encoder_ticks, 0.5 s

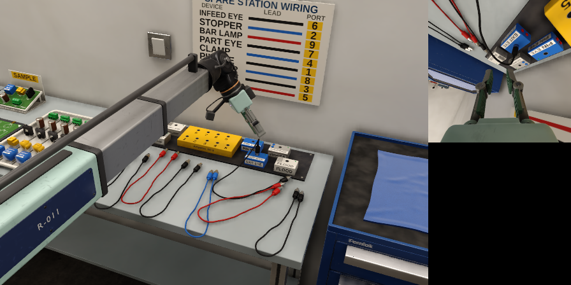R joints 3 90 201 201 -34 -82 50, 938 -169 133, 12 -56 -82, 79 55 -26, 28. Torso joints 684. Base. Camera -130 -475 753, 79 33 -52, 39 -92 1
2079,3077,201,201,1663,1114,2621,28,684,0,0,2048

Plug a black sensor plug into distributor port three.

2101,3062,173,173,1613,1262,1984,28,684,0,0,2048
